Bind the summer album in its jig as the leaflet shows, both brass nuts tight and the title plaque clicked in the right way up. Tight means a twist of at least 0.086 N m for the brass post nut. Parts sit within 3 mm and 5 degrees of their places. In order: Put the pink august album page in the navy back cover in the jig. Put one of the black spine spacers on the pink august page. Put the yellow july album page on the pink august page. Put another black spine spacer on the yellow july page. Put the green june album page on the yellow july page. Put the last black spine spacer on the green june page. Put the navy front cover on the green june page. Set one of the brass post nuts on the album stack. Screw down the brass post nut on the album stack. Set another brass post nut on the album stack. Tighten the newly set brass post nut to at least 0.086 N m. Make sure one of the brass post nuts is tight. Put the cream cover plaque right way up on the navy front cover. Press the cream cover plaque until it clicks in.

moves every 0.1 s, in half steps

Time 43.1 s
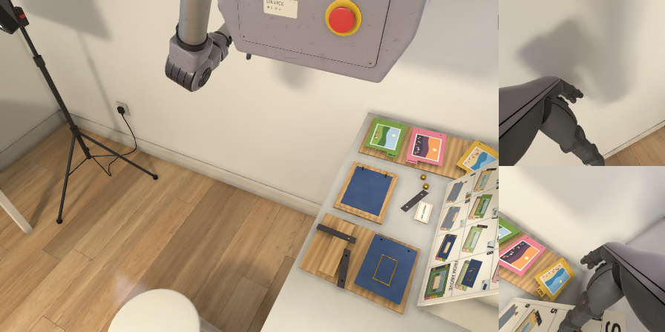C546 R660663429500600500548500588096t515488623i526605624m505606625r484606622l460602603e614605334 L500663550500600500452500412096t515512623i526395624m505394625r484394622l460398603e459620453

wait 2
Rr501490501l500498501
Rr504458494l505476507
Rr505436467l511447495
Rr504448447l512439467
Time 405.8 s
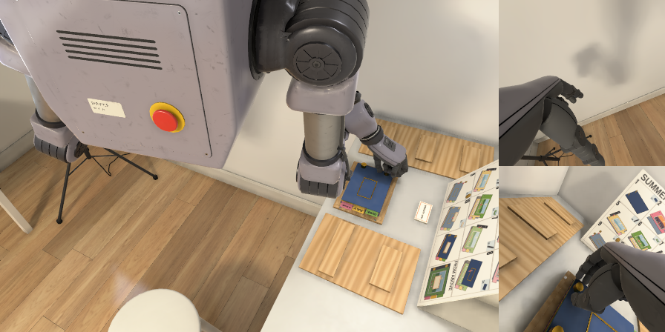C546 R593709443505600498593495463023t514528624i522566625m505566625r489540566l473538560e530642383 L408681517500600500471500404096t515512623i526395624m505394625r484394622l460398603e387638414

Rt501505500m500495500
Rt501503499i500499499m500499499
Rt502510498i500496499m500496499r500500499l500500498
Rt502516495i499494498m500494497r500500497
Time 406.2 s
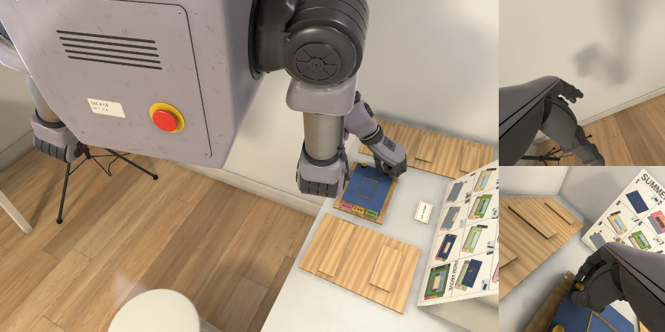C546 R593709443504600499593495463018t514530624i522562625m505562625r489540566l473538560e530642383 L408681517500600500471500404096t515512623i526395624m505394625r484394622l460398603e387638414

Rt502518495i499492498m500492497l500500497
Rr500500497
R502500500t501512496r500500497l500500498
Rt501512496i499494498m500494498l500500498
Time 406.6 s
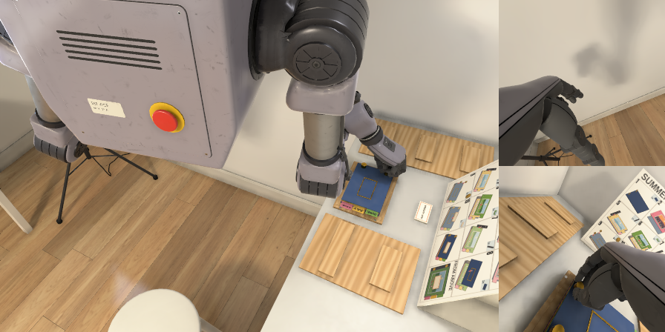C546 R593709443504600498593495463008t515536623i522560624m505559624r489540562l473538556e530642383 L408681517500600500471500404096t515512623i526395624m505394625r484394622l460398603e387638414

Rt501513496r500500497l500500498
Rr500501497l500500498
hold
Rr500501497l500501498
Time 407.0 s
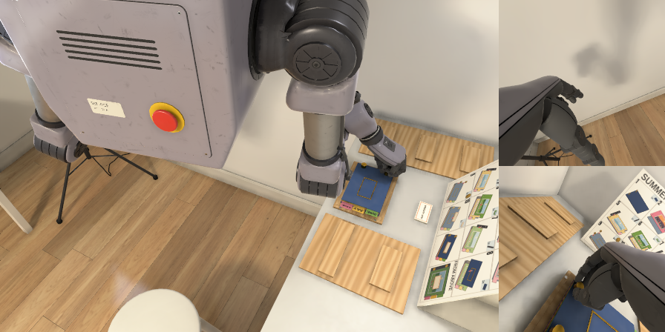C546 R593709443505600498593495463008t515536623i522559624m505559624r488541558l473538554e530642383 L408681517500600500471500404096t515512623i526395624m505394625r484394622l460398603e387638414

hold
hold
R502500500500506500500t503524490i499488496m500489495r500501500l500501499
R500500500500516500500t506537479i498481492m500482490
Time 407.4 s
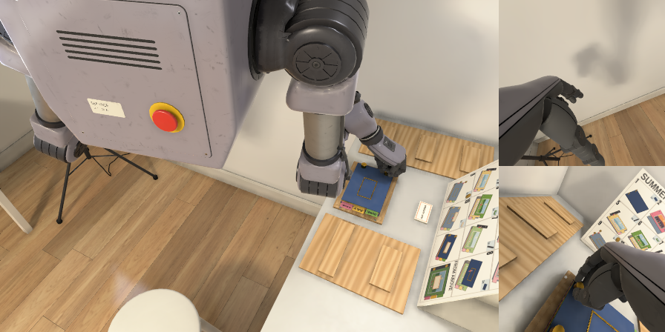C546 R593709443504600498592495462008t515536623i522559624m505558624r488542556l473539552e530642383 L408681517500600500471500404096t515512623i526395624m505394625r484394622l460398603e387638414

R502502500500530500500t506540476i498479491m500481489r500501500l500501499
R502500500498542500500t507540476i498478490m500480489l500501499
R502500500498546500500t508540476
R502502500500548500500
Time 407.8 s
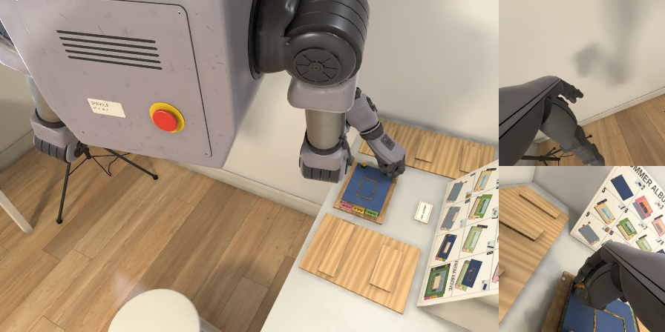C546 R593709444504600497579495438006t511537623i521557624m505559624r488543556l472540551e533639392 L408681517500600500471500404096t515512623i526395624m505394625r484394622l460398603e387638414

R502502498500548500500t511540475i498480491m500479488r500500499
R502500498498548500500
R500500498500496500500t514541475i499482492
hold
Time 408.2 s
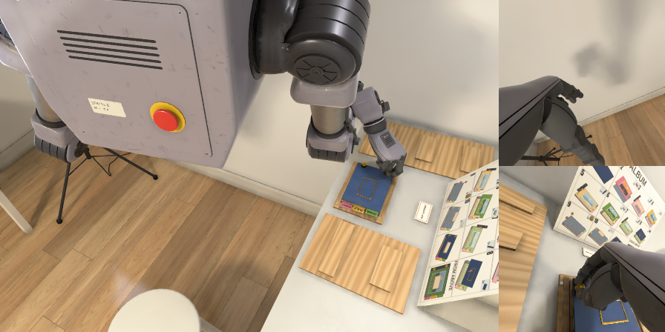C546 R594709444504600496563495422005t510537623i521555624m505559625r488543556l472540551e536636399 L409681518500600500471501404096t515512623i526395624m505394625r484394622l460398603e387638414

hold
R500502500
hold
Rt512536480i499484493m500481490
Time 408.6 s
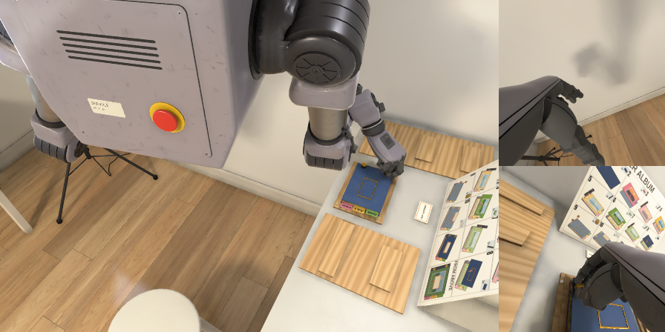C546 R593709444504600497567495426005t511537623i521556624m505559624r488543556l472540551e535637397 L408681517500600500471500404096t515512623i526395624m505394625r484394622l460398603e387638414

R500500498500490500500t505516494i499493497m500492496
R500500498500480500500t499500500i500501500m500500501
R500500498500480502500t499500500m500501500
R500500500498484502500t499500500m500501500
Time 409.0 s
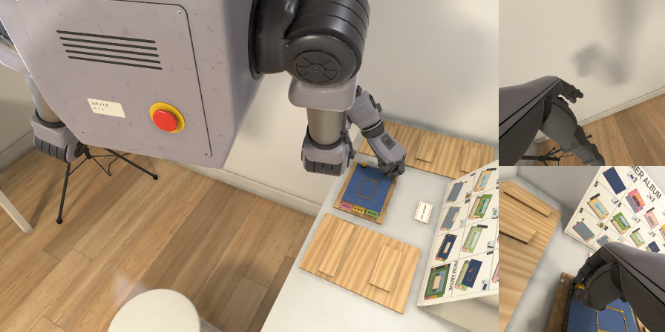C546 R593709444504600497575495434009t512535624i521558625m505560625r488543555l472540551e534638394 L408681517500600500471500404096t515512623i526395624m505394625r484394622l460398603e387638414

R500502500498490500500t500500499i500501500m500501499
Rt500499499i500502500m500502500
Rt500494499i501507500m500506500r500499502l500499502
Rt502492500i501509500m500508500r500499505l500499504
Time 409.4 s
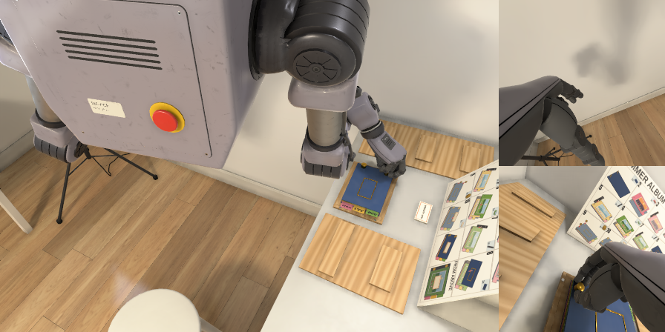C546 R593709443504600496578495437014t512532623i522560625m505563625r488542556l472540551e533638393 L408681517500600500471500404096t515512623i526395624m505394625r484394622l460398603e387638414

Rt503492501m500505500r500499506l500499504
R500498500t504494502i500502501m500501501r500499505l500499505
R500494500r500499505l500499504
R500486500t502498501r500499504l500499504
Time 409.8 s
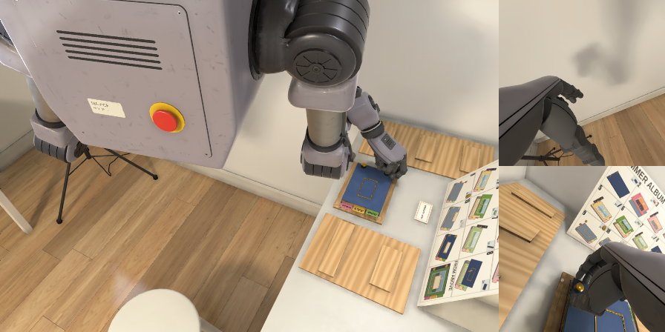C546 R593709443504600496578495437027t515525624i522567625m505568625r489541562l473539557e533639393 L408681517500600500471500404096t515512623i526395624m505394625r484394622l460398603e387638414

R500470500t500501500m500499500r500499503l500499502
R501458496i500502500m500501500
R511464476502496502500t499498500i501505500m500505500r500500501
R524476452502494502500t499494500i501509500m500508500
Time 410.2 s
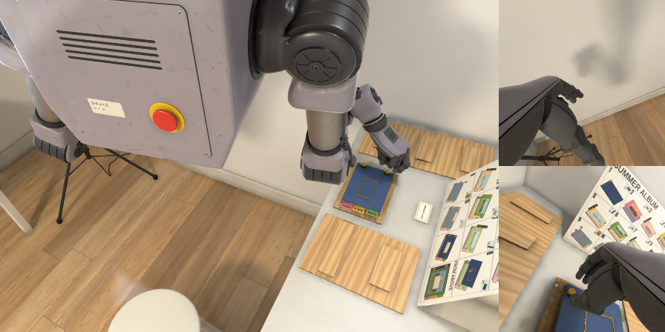C546 R594701442503600497578496438028t515525624i522568625m505568626r489540566l473538559e533640388 L408681517500600500471500404096t515512623i526395624m505394625r484394622l460398603e387638414

R530490437500492502500m500507500
R533500435500490502500
R531508435502490502500t500498500
R533508431502492502500
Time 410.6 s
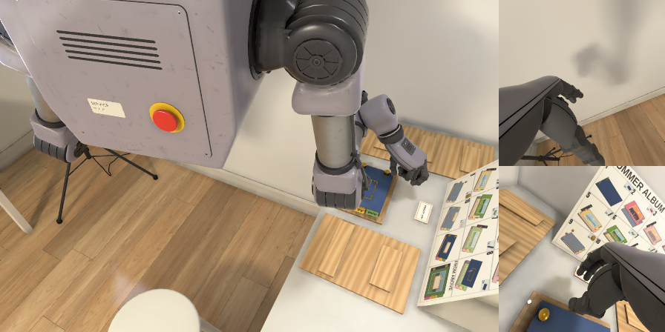C546 R601700428502600498582497443041t515519625i523575626m505575626r489540566l473538559e538642373 L408681517500600500471500404096t515512623i526395624m505394625r484394622l460398603e387638414

R533508431500492502500
R533506433500492502500
R528506442502492502500
R523506450502492502500
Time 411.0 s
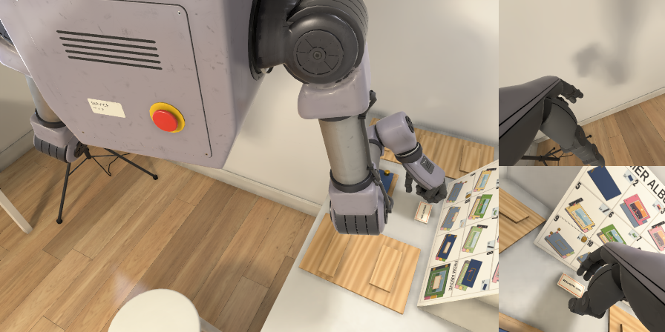C546 R607702416501600499585499448042t515519625i523575626m505575626r489540566l473538559e544640357 L408681517500600500471500404096t515512623i526395624m505394625r484394622l460398603e387638414

R519506461
R514502472500496500500
R508500485500498500500
hold
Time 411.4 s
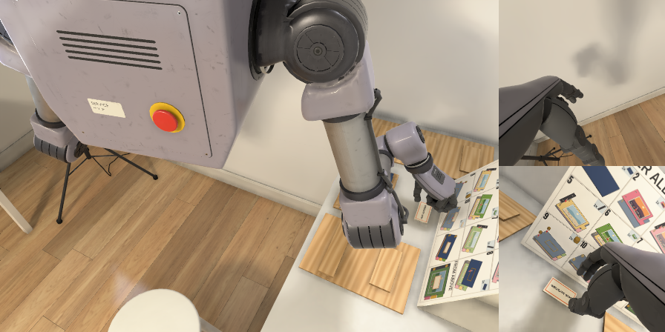C546 R611703408500600500587500451042t515519625i523575626m505575626r489540566l473538559e547638350 L408681517500600500471500404096t515512623i526395624m505394625r484394622l460398603e387638414

R500500500
hold
R500502500
R503510504
R505522509500502500500
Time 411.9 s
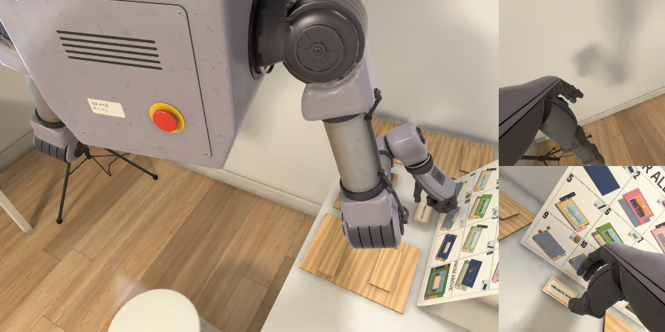C546 R611704408500600500587500451042t515519625i523575626m505575626r489540566l473538559e547639351 L408681517500600500471500404096t515512623i526395624m505394625r484394622l460398603e387638414

R506534513
R504542516500502500500
R504542512500502500500
R503536504
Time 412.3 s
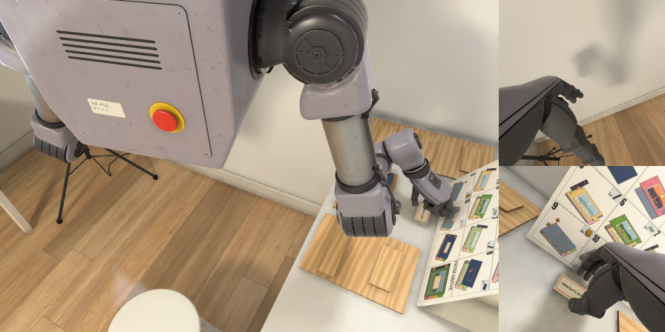C546 R612712411500600500586500449042t515519625i523575626m505575626r489540566l473538559e546640358 L408681517500600500471500404096t515512623i526395624m505394625r484394622l460398603e387638414

R502524500
R500514500
hold
R500502500
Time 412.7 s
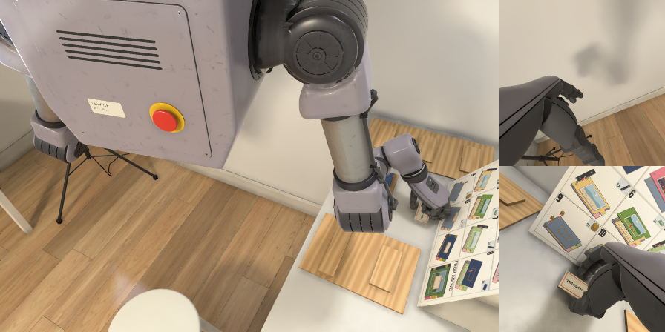C546 R612715411500600500586500449042t515519625i523575626m505575626r489540566l473538559e546640360 L408681517500600500471500404096t515512623i526395624m505394625r484394622l460398603e387638414

Rt500502500i500498500m500498500
Rt500506500i500495500m500495500
Rt500509500i499492500m500492500
Rt500511500i499490500m500489500
Rt500502500i499494500m500494500
